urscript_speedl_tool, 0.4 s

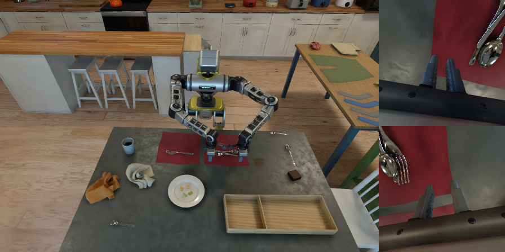R 128 1164 945, 0 100 0, -6 0 -100, 30. L 326 1161 932, 1 100 0, 6 0 100, 16. Base. Camera 1210, -1 68 73, 100 1 0

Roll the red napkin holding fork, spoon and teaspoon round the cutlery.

speedl(in_tool([0.045, 0.003, 0.021, 0.00, 0.00, 0.00]), a=5) # right
rq_move(187) # right
speedl(in_tool([-0.004, -0.004, 0.026, 0.00, 0.00, 0.00]), a=5) # left
rq_move(219) # left
set_base([0.000, 0.000, 0.000])
